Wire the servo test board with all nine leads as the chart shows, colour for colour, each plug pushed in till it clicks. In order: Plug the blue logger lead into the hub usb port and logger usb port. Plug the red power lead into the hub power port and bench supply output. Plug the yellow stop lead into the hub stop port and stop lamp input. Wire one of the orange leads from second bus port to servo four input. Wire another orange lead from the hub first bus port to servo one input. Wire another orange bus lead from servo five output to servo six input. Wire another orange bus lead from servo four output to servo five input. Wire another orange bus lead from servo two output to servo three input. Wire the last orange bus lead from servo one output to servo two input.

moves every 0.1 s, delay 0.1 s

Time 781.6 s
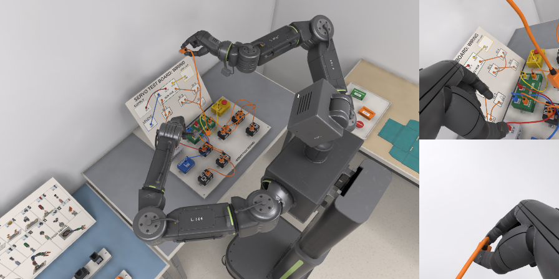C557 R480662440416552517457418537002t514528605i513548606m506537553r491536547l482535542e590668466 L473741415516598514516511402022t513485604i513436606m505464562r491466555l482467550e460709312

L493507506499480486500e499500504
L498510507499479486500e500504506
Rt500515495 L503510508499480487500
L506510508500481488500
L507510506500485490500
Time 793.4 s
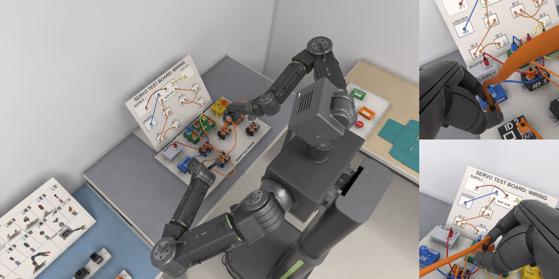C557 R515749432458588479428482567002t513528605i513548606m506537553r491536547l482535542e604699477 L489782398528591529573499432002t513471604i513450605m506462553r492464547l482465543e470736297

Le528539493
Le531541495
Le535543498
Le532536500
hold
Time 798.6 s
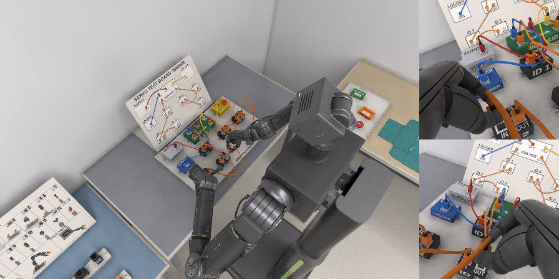C557 R520784422469590469428499569002t513528605i513548606m506537553r491536547l482535542e612748464 L490797399527591531576500435002t513470604i513450605m506462553r492464547l482465543e493762294

hold
hold
L500502499
L501505499
L501509499501500501500
L501512499
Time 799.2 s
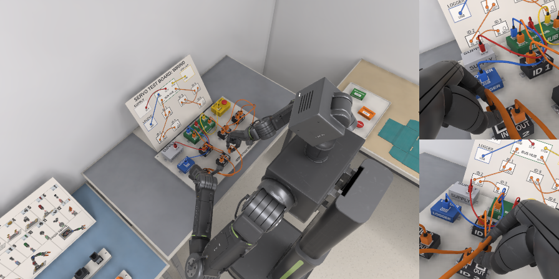C557 R520784422469590469428499569002t513528605i513548606m506537553r491536547l482535542e612748464 L490797399527591531576500435002t513470604i513450605m506462553r492464547l482465543e493762294

L501512499
L501510499
L501507500500501500500
L501504500500502500500
L501502500
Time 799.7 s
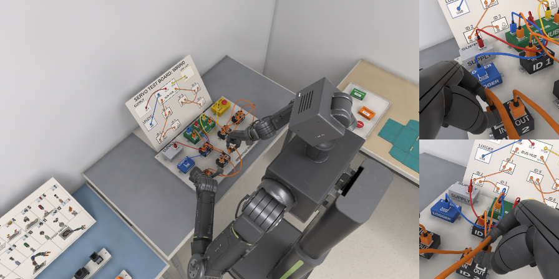C557 R520784422469590469428499569002t513528605i513548606m506537553r491536547l482535542e612748464 L490802399526591532576502435002t513470604i513450605m506462553r492464547l482465543e495763293

hold
L500501499500499500500t500488496i502513495
L500501499500497500500
L501501499500495500500
L501501499500495500500
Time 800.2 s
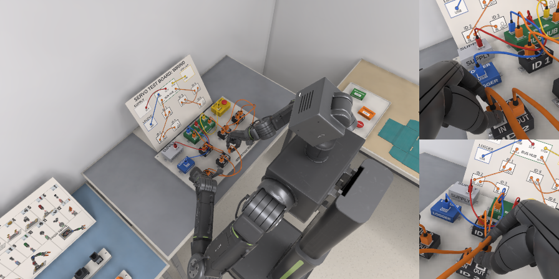C557 R520784422469590469428499569002t513528605i513548606m506537553r491536547l482535542e612748464 L490802399526591532575502434002t514470604i513450605m506462553r492464547l482465543e495763293

L501501499
L501501499500499500500
L501501500500502500500
L500501500500504500500
L500501500500505500500
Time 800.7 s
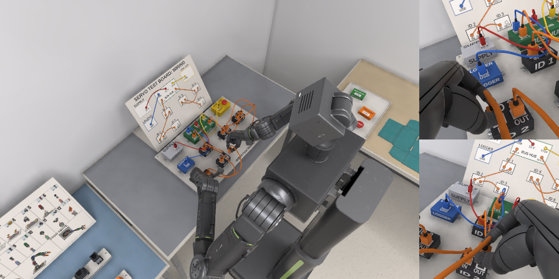C557 R520784422469590469428499569002t513528605i513548606m506537553r491536547l482535542e612748464 L490802399525591533578502437002t513470604i513450605m506462553r492464547l482465543e496764294

L500501499500505500500
L500501499500503500500
L501501499500500500500
L501502499500498500500
L501503500500497500500
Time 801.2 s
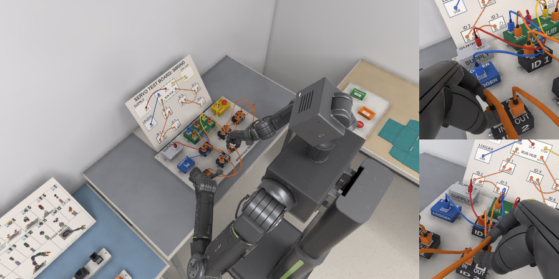C557 R520784422469590469428499569002t513528605i513548606m506537553r491536547l482535542e612748464 L490803399527591532574501433002t513470604i513450605m506462553r492464547l482465543e494762293

L501504500
hold
hold
hold
hold
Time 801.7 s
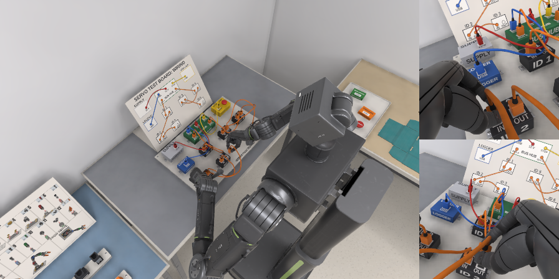C557 R520784422469590469428499569002t513528605i513548606m506537553r491536547l482535542e612748464 L490803399526591533576501435002t513470604i513450605m506462553r492464547l482465543e496764294

hold
Lt501479491i504520491l500500501
Lt503469484i506530483
L501501499t503468483i506531482
Li507531482
L501502499l500500499
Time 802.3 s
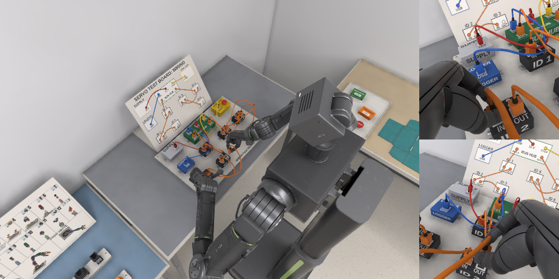C557 R520784422469590469428499569002t513528605i513548606m506537553r491536547l482535542e612748464 L490804399526591533576501435001t513470604i514451605m506462553r492464547l481465543e496764294

L500504499
L500506499
L500508499
L501509499
L500510498
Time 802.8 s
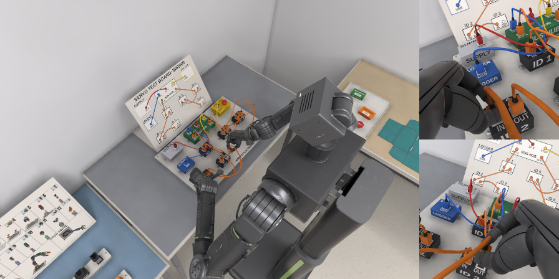C557 R520784422469590469428499569002t513528605i513548606m506537553r491536547l482535542e612748464 L490804399526591533576502435000t514469604i513450605m506462553r492464547l481465542e496764293

L500510498
L500510499
hold
hold
hold
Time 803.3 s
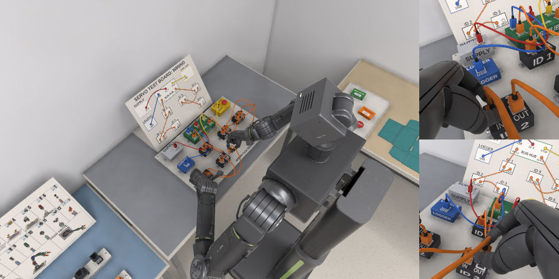C557 R520783422469590469428499569002t513528605i513548606m506537553r491536547l482535542e612748464 L490806399526591533576502435000t514469604i513451605m506462553r492464547l481465542e496764293

L500505499t501476489i505525488
L500504499t500491497i501509497
R499499502 L500502499t500501500i500499500
R498499507 L500500499t500501500i500499500
R496497518 L499495498t500501500i500498500
R493496532 L498489496t500501500i500498500
R489496546500500499500 L495482492t500506500i500495500m500500501r500501501l500500501
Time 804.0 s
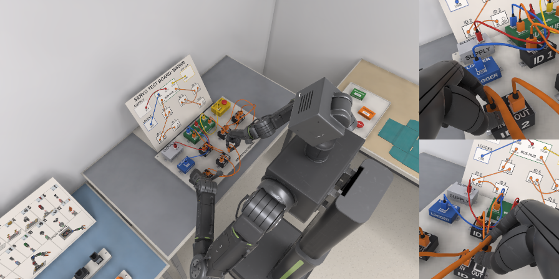C557 R519783424469590469428499569002t513528605i513548606m506537553r491536547l482535542e613747464 L490806399526591532576501435005t514472604i513448605m506462553r492464547l481465542e496764293

R484499556 L492475488t499511500i500492500m500499503r500502503l501502502e485483489
R479508558 L488465487t499509500m500501505r500502505l500501503
R475516553 L487458491499500501500t499504500m500500505r500500504l501502504
R477520541 L488455506498500502500m500500504r500500503l501501505
R482518529e488500501 L491458523497500503500m500501504
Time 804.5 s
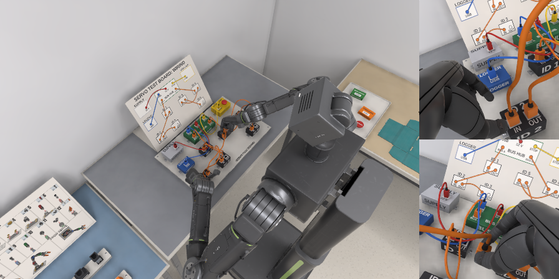C557 R512785444470590468427500569002t513528605i513548606m506537553r491536547l482535542e614740468 L486795395526591532576502435018t513482604i513440605m506463558r492466551l482467546e491758289

R490513517 L497468543495501504500r500500502
L503480555494501504500
L510496561493501505500r500500502
R500500500500501500500 L514509558494501505500
L514518546495500505500
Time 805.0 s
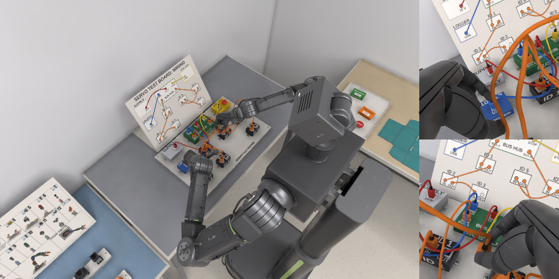C557 R507790452470590469428500569002t513528605i513548606m506537553r491536547l482535542e611740468 L484784411521594526576501435018t513482604i513440605m506464562r492466554l482468549e486762310

L512522533496500504500l500500501
L507519518497500503500
L504515508
hold
hold
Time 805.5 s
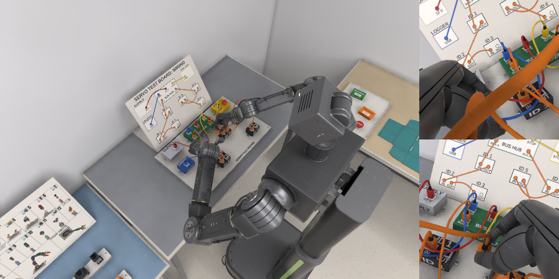C557 R507790452470590469428500570002t513528605i513548606m506537553r491536547l482535542e610741468 L488791424517597520575500434018t513482604i513440605m506464562r492466555l482468550e490766325

R501500499
hold
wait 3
L500500498
Le497498499
hold
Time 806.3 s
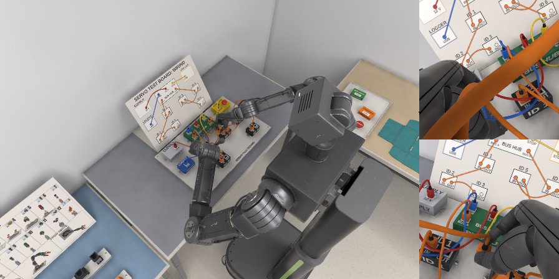C557 R507790452470590469428500570002t513528605i513548606m506537553r491536547l482535542e611741468 L488792424517597520575501434018t513482604i513440605m506464562r492466555l482468550e490766325

hold
hold
L501502499t500497500i500502500
L502505500
L503510501t501486497i501513497m500500499r500500499l500499498
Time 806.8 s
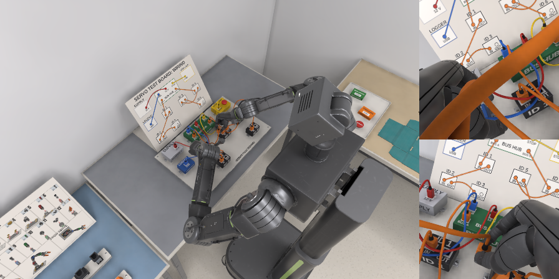C557 R507790452470590469428500570002t513528605i513548606m506537553r491536547l482535542e611741468 L488793424517597520575501434016t513480604i513441605m506464562r492466555l482468550e490766325

L503514502t499498500i499502500m499500501r499500500l500499500
L504517503t500489497i501510497m499500500r500500499l500500499
L504517503t499505501i499496501m500500501r500500501l500500501
L503515502500500500500
L502512502i499494502
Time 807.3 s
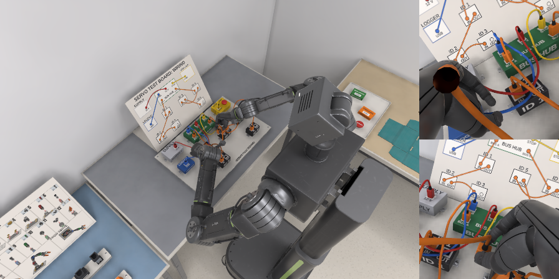C557 R507790452470590469428500570002t513528605i513548606m506537553r491536547l482535542e611741468 L489799425517597520575500434005t513473603i513447604m505464562r492466555l482467550e492767326

L502509501
L502506500
L501503500500500500500
hold
hold
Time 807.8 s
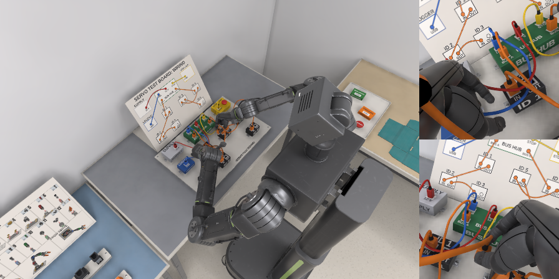C557 R507790452470590469428500570002t513528605i513548606m506537553r491536547l482535542e611741468 L490802426517597520575500434012t512478604i513443605m506464562r492466556l482467550e493768326

hold
hold
L501500499498500501500
L501500499496500503500
L502500500493500506500
L502500500491500508500
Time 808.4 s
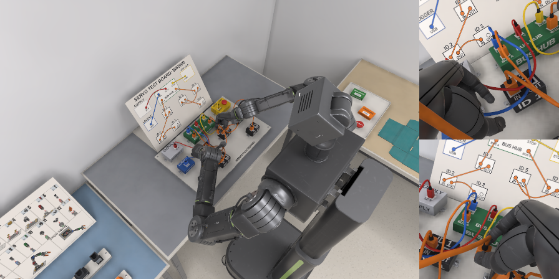C557 R507790452470590469428500570002t513528605i513548606m506537553r491536547l482535542e611741468 L490802426516597518575500434012t512478604i513443605m506464562r492466556l482467550e493768327

L502500501491500508500
L502500500492500507500
L502500500
hold
hold
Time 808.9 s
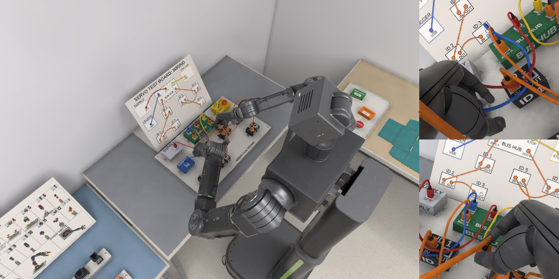C557 R507790452470590469428500570002t513528605i513548606m506537553r491536547l482535542e611741468 L490803426506600507575500434012t512478604i513443605m506464562r492466556l482467550e493768332

hold
Lt500498500i500503500
Lt500495500i500505500
Li500505500
Lt500496500i500506500
Lt500496500i501506500
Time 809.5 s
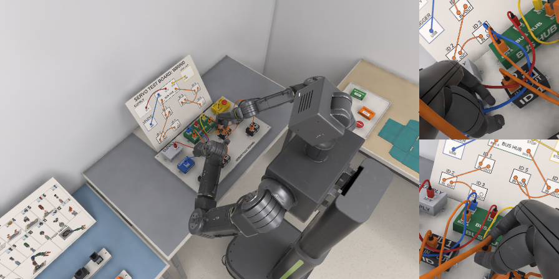C557 R507790452470590469428500570002t513528605i513548606m506537553r491536547l482535542e611741468 L490803426506600506575500434006t512474604i513447606m506464562r492466556l482467550e494768332

Li501506500
Lt500496500i501506500
Lt500496500i501506499
Lt500496500i501506498
Lt500495500i501506498
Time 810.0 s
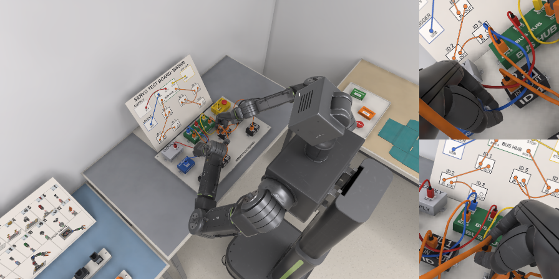C557 R507790452470590469428500570002t513528605i513548606m506537553r491536547l482535542e611741468 L490803426506600506575500434000t513470605i514455606m506464562r492466556l482467550e494768332

Lt500495500
Lt500494500i501505499
Lt500496499i500504499
Lt501491497i501510497m500500499r500500499l500500499
Lt501486495i502516494m500500497r500500497l500500498
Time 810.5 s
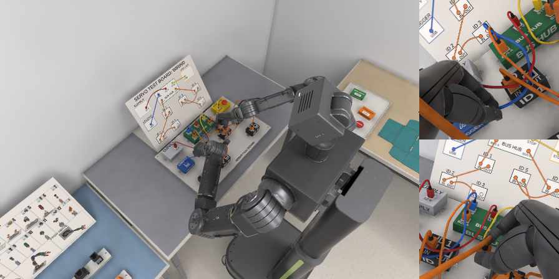C557 R507790452470590469428500570002t513528605i513548606m506537553r491536547l482535542e611741468 L490803426506600506575500434000t512467605i514454606m506464562r492466556l482467550e494768332

Lt502484494i503517493l501500498
Lm500500497l501500498
Lm500500497r500500498l501499498
Lr500500498
Lm500500497r500500498l500500498
Lr500500498l500500498
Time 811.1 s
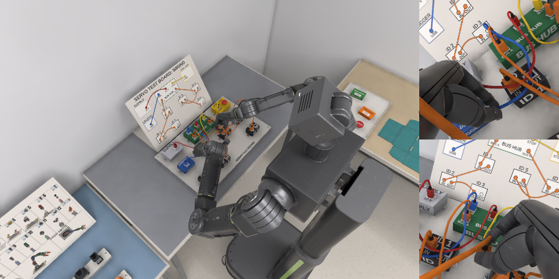C557 R507790452470590469428500570002t513528605i513548606m506537553r491536547l482535542e611741468 L490803426506600506575500434000t513466605i515455606m506464557r492466551l483466546e494768332

Lm500500497r500500498
Lr500500498l500500498
Lt501487495i502514494m500500499l500500499
Lt500497498i500504498m500500503r500500502l500500501
Lt499507499i498493499m500501506r500500504l500501505
Lt498511499i496490499m500501506l500501504
Lt499512500i497489499m500499505
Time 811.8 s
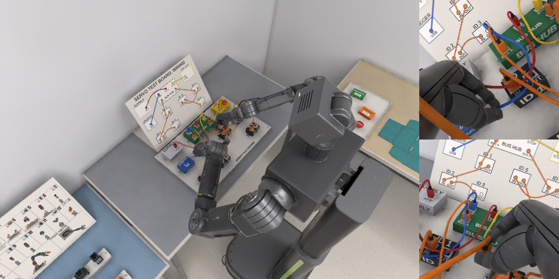C557 R507790452470590469428500570002t513528605i513548606m506537553r491536547l482535542e611741468 L490803426506600506575500434000t513467604i515453606m506464557r492466551l482467546e494768332

Lt499507500i498494500r500500502l500500502
Lt500502500m500499501
Lm500500501r500500502
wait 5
L500500499500500501500
L500502499498500502500
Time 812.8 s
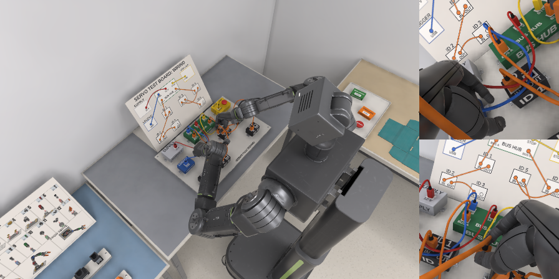C557 R507790452470590469428500570002t513528605i513548606m506537553r491536547l482535542e611741468 L490803426506600506575500434012t512478604i512443605m506464562r492466555l482467550e494768332

L501504499497500503500
L503504502496501504500e489491511
L503504502496501505500e473476515
L499504499496500504500e467470514
Le476477509
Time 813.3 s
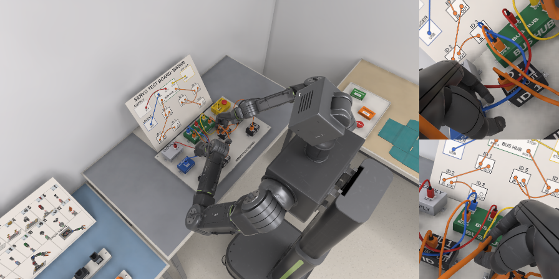C557 R507790452470590469428500570002t513528605i513548606m506537553r491536547l482535542e611741468 L491804427501600502575501434012t513478604i512443605m506464562r492466555l482467550e491765335

hold
hold
hold
hold
Lt500498500i500503500
L500500499t500496500i501505500
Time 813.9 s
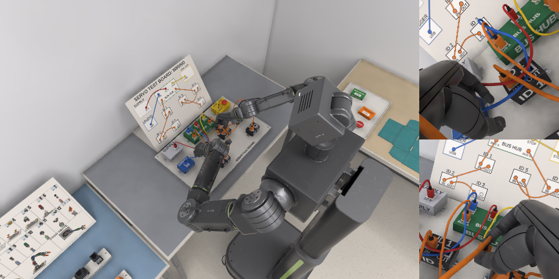C557 R507790452470590469428500570002t513528605i513548606m506537553r491536547l482535542e611741468 L490805426500600500575500434012t513478604i512443605m506464562r492466555l482467550e485760337

Li501505500
Lt500496500i501505500
Lt500497500i500505500
Lt500497500i500505500
Lt500497500i500505500
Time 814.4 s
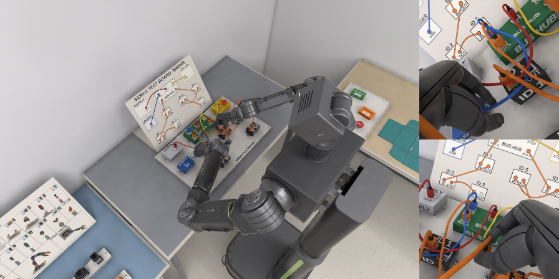C557 R507790452470590469428500570002t513528605i513548606m506537553r491536547l482535542e611741468 L490805426500600500575500434003t513473604i513450606m506463562r492466555l482467550e485760337

Lt500496500i501505500
Li501505499
Lt500496500i501506498
Lt500496500
Lt500496500
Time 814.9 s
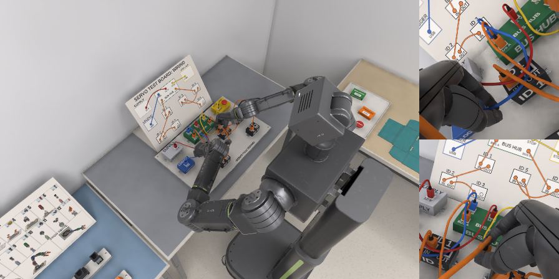C557 R507790452470590469428500570002t513528605i513548606m506537553r491536547l482535542e611741468 L490805426500600500575500434000t513468604i514458605m506463562r492466555l482467550e485760337

Lt500495500i500502500
Lt500494500
Lt500493499i500503499
Li500502499
Lt501491497i501508498m500500499l500500499
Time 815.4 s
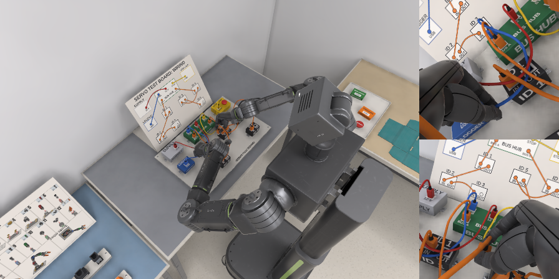C557 R507790452470590469428500570002t513528605i513548606m506537553r491536547l482535542e611741468 L490805426500600500575500434000t512465606i514457605m506463562r492466555l482467550e485760337

L501498499t501487495i502512495m500500497r500500498l501500498
L501497499501500499500t502486494i503514494
L500493499502500498500m500500497r500500497l501500498
Rt503515495 L500489498504500496500m500500497l500500498
L500485497506500495500r500500498l500500498
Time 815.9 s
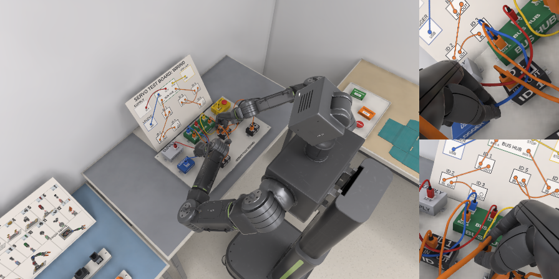C557 R507790452470590469428500570002t513528605i513548606m506537553r491536547l482535542e611741468 L490804426501600501575500434000t512464605i514457605m506463559r492466553l483467548e485760337

L499484497507500494500m500500497r500500498l500500498
L500483496508500493500r500500498
L499482496509500493500m500500497r499500498l500499498
L499482495510500492500r499500498
L498482494511500491500m500500498r500499498
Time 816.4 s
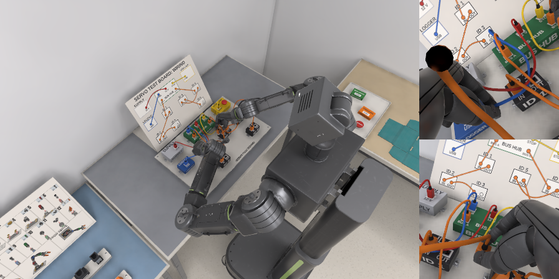C557 R507790452470590469428500570002t514528605i513548606m506537553r491536547l482535542e611741468 L490798425509599510575500434000t512464605i514457605m506463555r492466550l482467545e483759332

L498483494511500491500m500499499l500499499
L498483494510499491500m500499499r500499499e493495480
L498486494509500492500i502513495l500499499
L499489495507500494500r500499499
Rt500515495 L499493497505500496500
